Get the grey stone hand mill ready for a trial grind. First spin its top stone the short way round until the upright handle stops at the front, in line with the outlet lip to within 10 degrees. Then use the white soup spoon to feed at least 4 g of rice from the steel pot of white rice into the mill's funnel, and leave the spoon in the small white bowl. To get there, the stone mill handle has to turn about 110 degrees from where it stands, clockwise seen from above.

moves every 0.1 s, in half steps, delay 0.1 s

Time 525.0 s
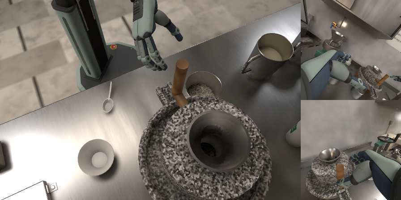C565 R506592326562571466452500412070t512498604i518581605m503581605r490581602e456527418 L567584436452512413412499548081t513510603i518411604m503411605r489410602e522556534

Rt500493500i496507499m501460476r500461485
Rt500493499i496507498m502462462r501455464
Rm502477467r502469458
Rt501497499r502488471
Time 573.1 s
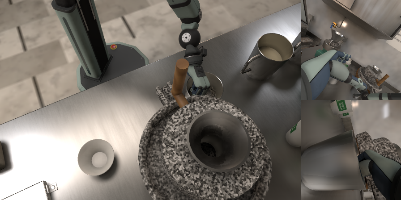C565 R534673337482586452550466420000t513536603i515543605m505530572r492534549e499583389 L568584436452512413412499548081t513510603i518411604m503411605r489410602e521556535

hold
Rm499501504
hold
hold
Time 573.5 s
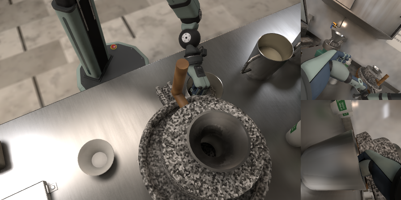C565 R534673337482586452550466421000t512536603i515543605m504530572r492534549e499583389 L568584436452512413412499548081t513510603i518411604m503411605r489410602e521556535

hold
Rm501501503
hold
Rm501500503
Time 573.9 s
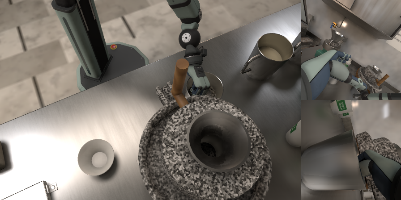C565 R534673337482586452550466420000t512536603i515543605m504530572r492534549e499583389 L568584436452512413412499548081t513510603i518411604m503411605r489410602e521556535

Rm501500503
hold
Rm501500502
hold
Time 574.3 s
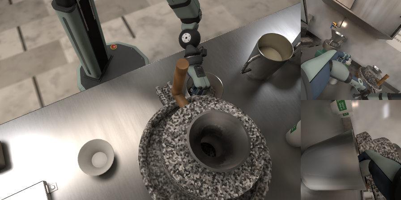C565 R534673337482586452550466420000t513536603i515543605m505530572r492534549e499583389 L568584436452512413412499548081t513510603i518411604m503411605r489410602e521556535

Rm500500502
Rm499500502
hold
hold
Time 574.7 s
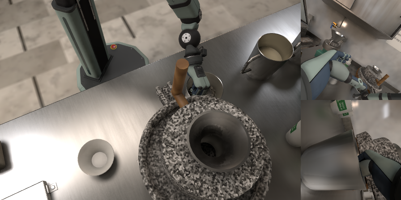C565 R534673337482586452550466420000t513536603i515543605m505530572r492534549e499583389 L568584436452512413412499548081t513510603i518411604m503411605r489410602e521556535

hold
hold
hold
Rm501499502
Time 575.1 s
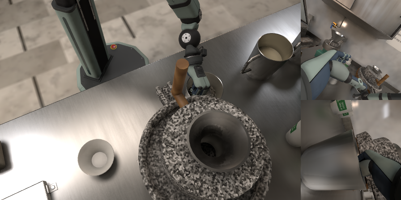C565 R534673337482586452550466420000t512536603i515543605m504530572r492534549e499583389 L568584436452512413412499548081t513510603i518411604m503411605r489410602e521556535

hold
hold
Rm501500502
hold
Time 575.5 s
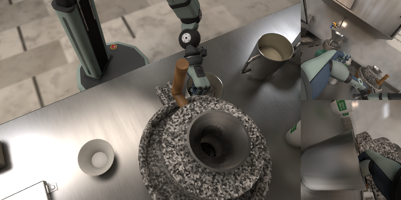C565 R534673337482586452550466420000t513536603i515543605m505530572r492534549e499583389 L568584436452512413412499548081t513510603i518411604m503411605r489410602e521556535

Rm501500503
Rm500500503
hold
hold
